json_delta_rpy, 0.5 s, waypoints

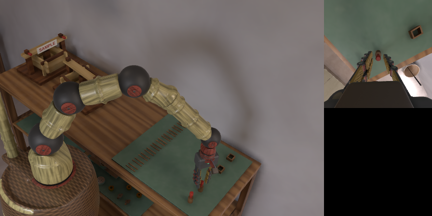R 479 -457 881, 0 0 -100, 87 -50 0, 36. Base. Camera -433 -887 2161, 60 45 -66, 63 -77 5

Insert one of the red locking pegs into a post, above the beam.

{"arm": {"position": {"x": -0.1, "y": 0.5, "z": 0.6}, "rotation": {"roll": 0.6, "pitch": -0.3, "yaw": 0.0}, "grip": 0.07}, "base": {"forward": 0.0, "left": 0.1, "turn_left": 0.0}}
